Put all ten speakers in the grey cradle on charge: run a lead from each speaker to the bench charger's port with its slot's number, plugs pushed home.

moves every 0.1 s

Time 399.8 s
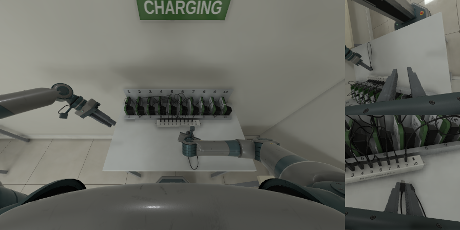C556 R527693341512575565595511470015e605631291 L411649332555582486417555498028e339561271 E500556

R511479508490512532500
R513482510488513533500
R514483511487513533500
R515484513485514532500
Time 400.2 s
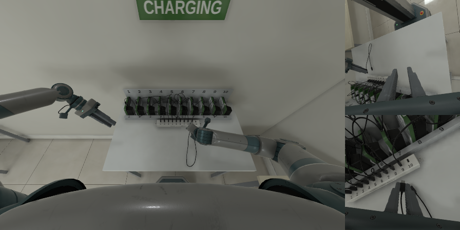C556 R531685345489584553577541451015e621623287 L411649332555582486417555498028e339561271 E500556

R515485514483515531500
R515486515481515530500
R515488516479515529500
R515489517477515528500
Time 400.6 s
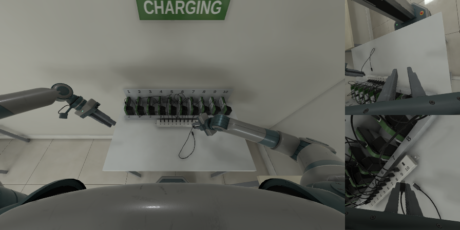C556 R536681350466586538549550429015e633613284 L411649332555582486417555498028e338561271 E500556

R515491519476515526500
R514492520474514525500
R512494521473514523500
R510497521472514521500
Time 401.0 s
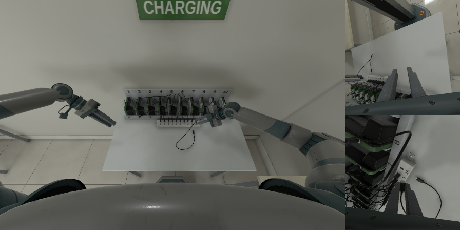C556 R541679357446582519522535409015e637606286 L411649332555582486417555498028e338561271 E500556

R508500520472513519500
R505506517475510516500
R503510514479508513500
R501515509486505509500
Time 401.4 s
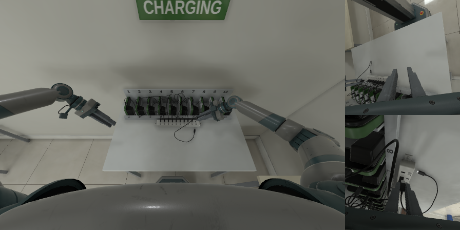C556 R543680363433574504506511401015e631609291 L411649331555582486417555498028e338561271 E500556

R500517504492503505500
R500515500
R500511499499501500500
R501506499
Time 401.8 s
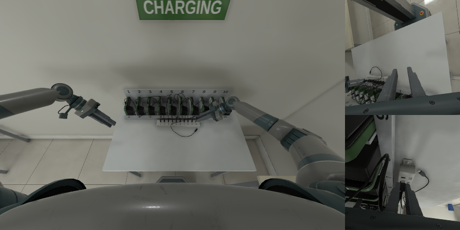C556 R543686365429570499502500400015e627612293 L411649331555582486417555498028e338561271 E500556

hold
hold
hold
hold
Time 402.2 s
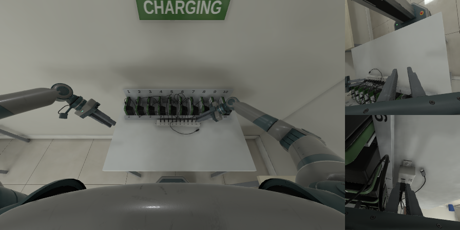C556 R543687365429571499501500400015e627612293 L411649331555582486417555498028e338561271 E500556

hold
hold
hold
R500501499
